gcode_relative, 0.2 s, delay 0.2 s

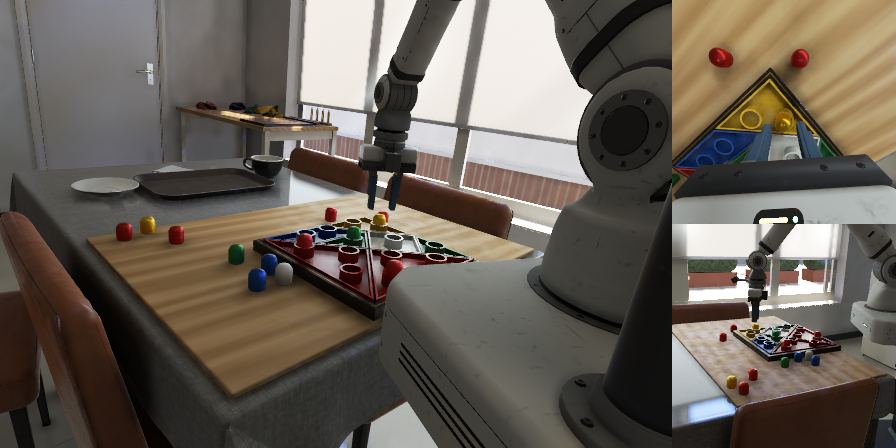R 584 8 86, 0 0 -100, -19 -98 0, 35. Camera -200 398 321, 89 -33 -32, -32 -94 9

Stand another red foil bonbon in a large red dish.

G91 G1 X32.7 Y-18.7 Z-0.2 A0.0 B0.1 C-2.0 S38.7
